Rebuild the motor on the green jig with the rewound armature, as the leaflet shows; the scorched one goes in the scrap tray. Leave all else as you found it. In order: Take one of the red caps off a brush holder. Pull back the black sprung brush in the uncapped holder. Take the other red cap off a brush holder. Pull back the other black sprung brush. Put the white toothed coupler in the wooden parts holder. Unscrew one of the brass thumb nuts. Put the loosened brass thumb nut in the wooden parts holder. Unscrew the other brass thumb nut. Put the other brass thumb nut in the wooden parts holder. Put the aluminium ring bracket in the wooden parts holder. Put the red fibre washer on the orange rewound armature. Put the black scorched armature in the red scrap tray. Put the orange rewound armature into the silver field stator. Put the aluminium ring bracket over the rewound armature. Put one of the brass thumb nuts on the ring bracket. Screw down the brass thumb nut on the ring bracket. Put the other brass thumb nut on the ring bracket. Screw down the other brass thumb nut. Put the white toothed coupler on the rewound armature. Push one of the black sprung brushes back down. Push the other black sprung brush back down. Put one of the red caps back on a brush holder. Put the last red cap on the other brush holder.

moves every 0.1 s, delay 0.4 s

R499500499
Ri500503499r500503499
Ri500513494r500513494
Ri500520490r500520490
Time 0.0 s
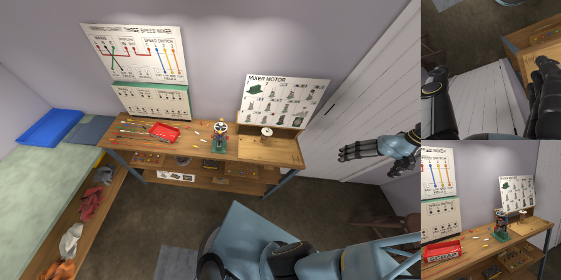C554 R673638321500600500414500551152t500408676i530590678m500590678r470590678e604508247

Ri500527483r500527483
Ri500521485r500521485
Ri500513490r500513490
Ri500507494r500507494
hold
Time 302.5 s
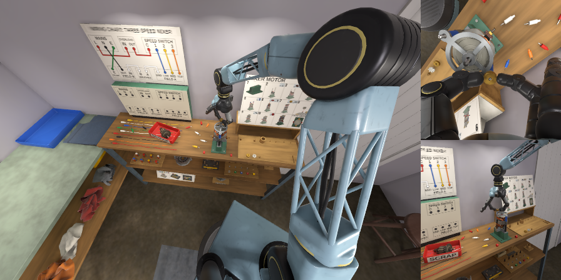C554 R517653398500600499435500576022t500475658i530607671m500520660r470602672e557526306

R500501498500452500500t500499500i500512491r500514491
R500501498500453500500i500509493r500516489
R499500498500453500500t500501500i500512490r500514490
R499501498500455500500i500512490r500510492
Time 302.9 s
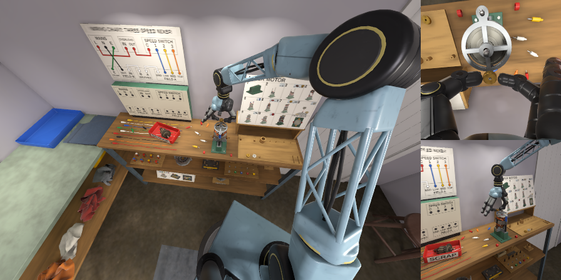C554 R517653398500600500401500516027t500473658i530606672m500523660r470602673e564527308

R500501499500470500500i500510492r500506495
Ri500507494
Ri500505496r500504496
R499500498i500505496r500503497
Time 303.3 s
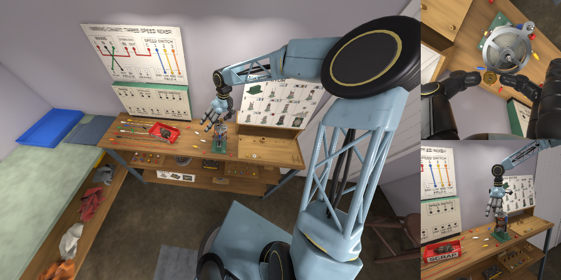C554 R516653398500600500415500447030t500472657i530612667m500525660r470618662e572530311

R500500498500500500500r500503497
hold
R499500499500501500500t500503500m500497500r500503497
R499500499500503500500t500505500m500495500
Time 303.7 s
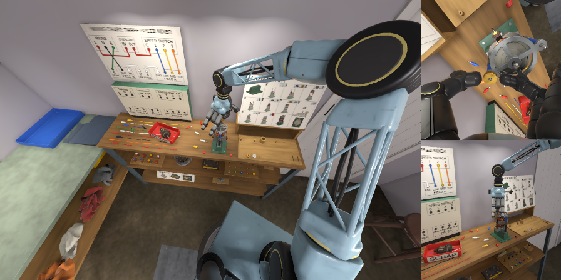C554 R517653398501600500432500427030t500472657i530621661m500525660r470622659e575532312

R499501499500505500500t500502500m500498499
R500501499500508500500t500508496i500499501m500487493r500500499
R500500499500517500500t500516491i500496503m500476485r500497502
R499500499500532500500t500519489i500492506m500472482r500494505
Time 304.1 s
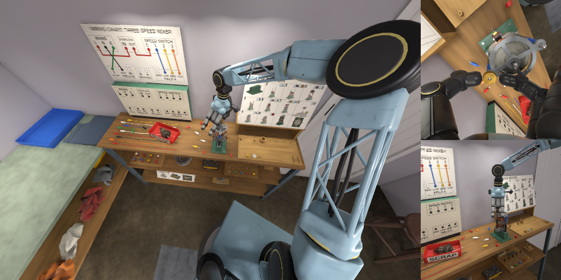C554 R516653398500600500431500427027t500473657i530623659m500524660r470622660e575532312

R499499499501544500500t500516492i500492506m500477487r500495504
R499499499501548500500t500515493i500492506m500478489r500496503
R500499499500548500500t500513495i500492505m500482492r500496503
R500500499500547500500t500510496i500492505m500486494r500496503
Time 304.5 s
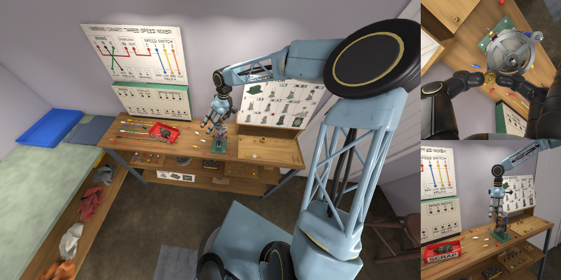C554 R517653398500600499418500443017t500477656i530620661m500518657r470616665e573531311

R500500499500547499500t500507497i500492505m500490496r500497502
R500500499500546499500t500505498i500492505m500493497r500498502
R500501499500546500500t500503499i500492505m500496498
R500501499500546500500t500502499m500497499
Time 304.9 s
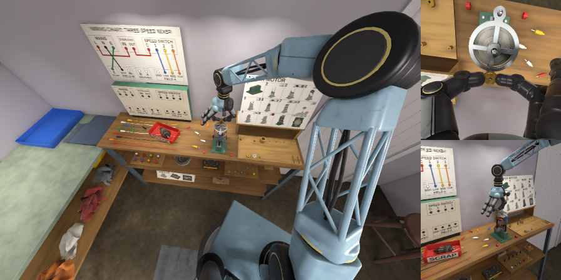C554 R517653398500600500401500510017t500478657i530609669m500518658r470611669e566528308

R500501499500534500500t500501500i500499500m500498500r500501499
R499501499500515500500i500503498m500499500r500504497
R500501499500503500500t500501500i500506496r500507495
Ri500508495r500509493
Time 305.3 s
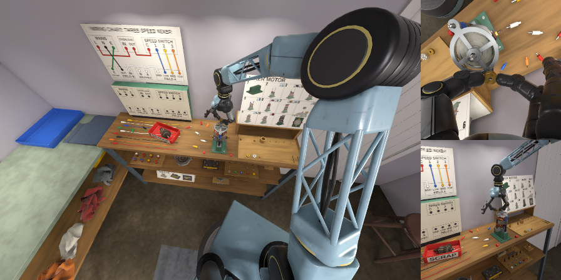C554 R517653398500600500430500571019t500477657i530600675m500519659r470608671e558526306

Ri500509495m500499500r500506496
R499500499500498500500t500501500i500502499m500499500r500503498
R499501499500495500500t500501500i500494503m500499500r500498502
R499501499500483500500t500499500i500493504m500501500
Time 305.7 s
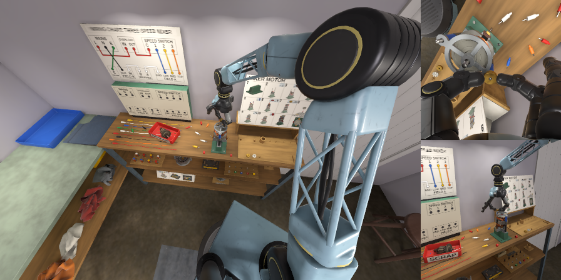C554 R517653398500600500448500585020t500477658i530603672m500520659r470608670e555525305

R499501499500466500500
R500501499501455500500t500498500m500502500r500498502
R500501499501452500500t500498500m500502500r500500501
R499500499500452500500t500496500m500503500
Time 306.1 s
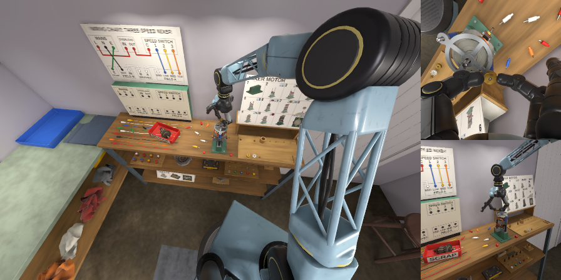C554 R517653398500600499442500582020t500476658i530604672m500520659r470609670e556525305

R499500499500453500500t500497500i500502499m500503500r500503498e523512512
R500500498500453500500t500498500i500512492r500511493
R500501498500452500500i500516489r500511492
R499500498500452500500i500516489m500501500r500511491
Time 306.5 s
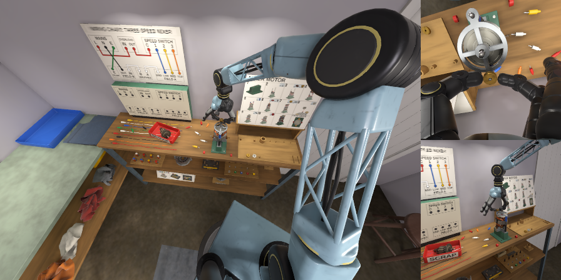C554 R517653398500600500404500530025t500474658i530602673m500522660r470606671e561527307

R500501498500453500500t500501500i500511492r500509493
R501501498500465501500t500501500i500507495r500505496
R500500499500484501500r500505495
Ri500502498
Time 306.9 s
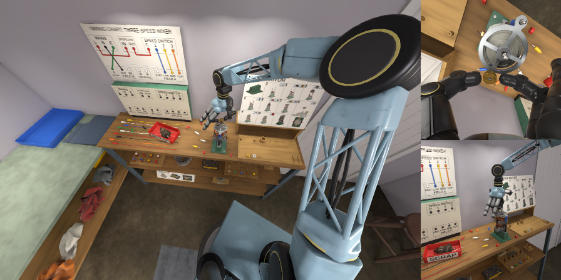C554 R516653398500600500409501460030t500472658i530614665m500525660r470616664e570529310

hold
hold
R500501499500502500500t500504500m500496500
R499501499500504500500t500503499i500502498m500495498r500500501
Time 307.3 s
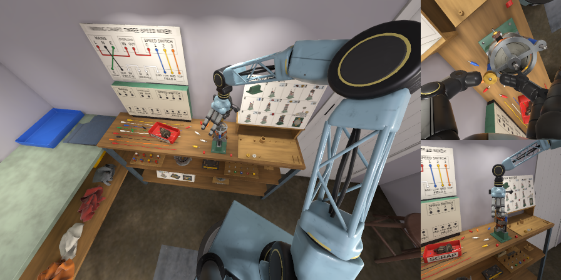C554 R516653398500600500432500426030t500472657i530623659m500525660r470623659e576532312

R499500499500506500500t500511496i500499500m500483492r500496504
R499500499500508499500t500499501i500503497m500499501r500500501
R499500499500519499500t500504498i500503497m500494498r500499501
R500500499500535500500t500512494i500502499m500482491r500497503
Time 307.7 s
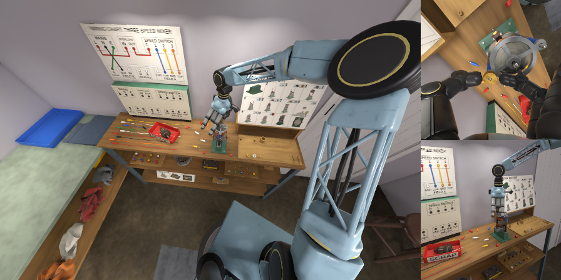C554 R517653398500600500431500428026t500474657i530622660m500523660r470624657e576532312

R500500499500545500500t500517490i500497503m500475484r500492506
R500500499500548500500t500513493i500493505m500481489r500491507
R500499499500548499500t500512495i500492506m500483492r500492506
R500499499500548499500t500508498i500492506m500488496r500492505
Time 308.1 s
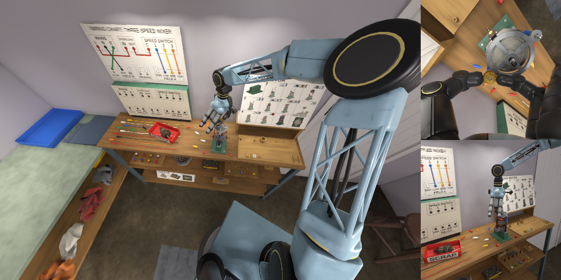C554 R516653398500600500416500445019t500476657i530619662m500518658r470623659e573531311

R500500499501547499500t500505499i500492505m500492498r500492505
R500500499501546500500t500504499m500495498r500492505
R500500499500546500500t500503499m500496499r500492505
R500501499500545500500t500502499i500496502m500497499r500493504
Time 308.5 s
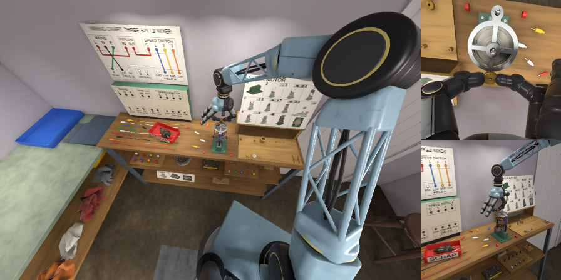C554 R517653398500600499401500513017t500478657i530612667m500518658r470613667e566528309

R499501499500530500500i500498501m500498499r500498501
R499500498500512500500t500501499i500500499r500503498
R500501499t500501500i500505497m500499500r500507495
Ri500508495r500509494
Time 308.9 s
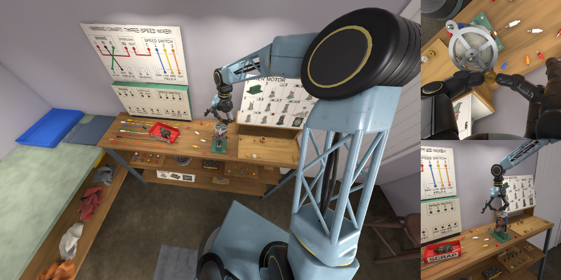C554 R517653399500600500433500574019t500477658i530605671m500519659r470603673e558526306

Ri500509495r500509494
Ri500507495r500508495
R499501499500499500500t500501500i500502499m500499500r500503498
R499501499500496500500t500501500i500496502m500499500r500496502
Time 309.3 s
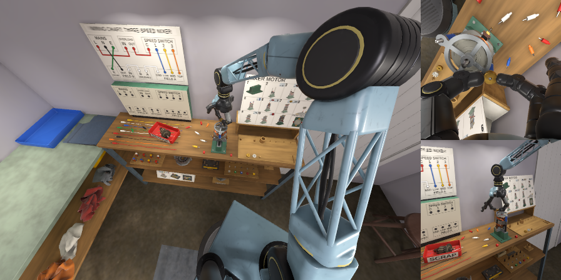C554 R517653399500600500448500585020t500476658i530606670m500519659r470605671e556525305

R500501499500487500500t500499500i500495503m500501500r500494504
R500501498500471500500
R499501499501458500500t500498500m500502500r500498501
R499501499501453500500
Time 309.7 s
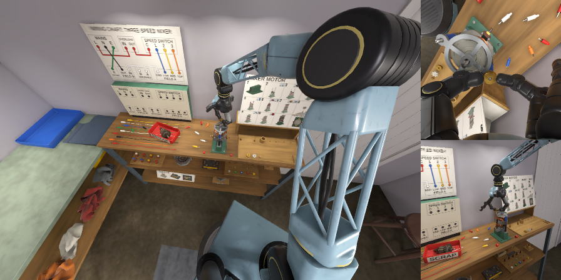C554 R517653399500600500447500585020t500476658i530614666m500519660r470613666e556525305

R499500499500452500500t500496500m500504500
R500500498500452500500t500496500
R500500498500453500500i500503498r500504498
R500501498500453500500t500499500i500509494r500511493
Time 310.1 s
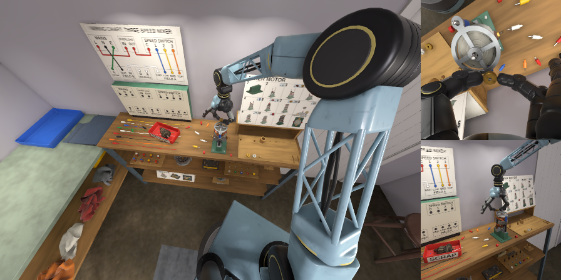C554 R516653398500600500414500551024t500474658i530609669m500521660r470607669e560526306

R499501499500452500500t500501500i500512492m500501500r500513491
R500501499500452500500i500511492r500510492
R500500498500460500500r500506495
R500500498500478501500
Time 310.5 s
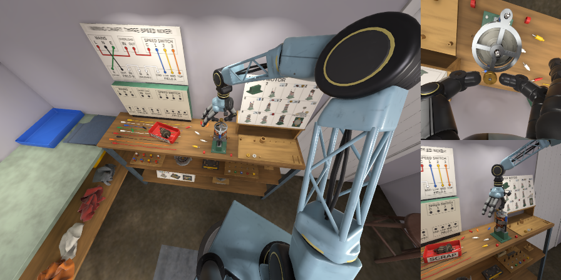C554 R516653398500600500402500482031t500471658i530610668m500525660r470610668e567528309

Rr500502499
R499501499i500501499r500502499
Rr500501499
Ri500502498
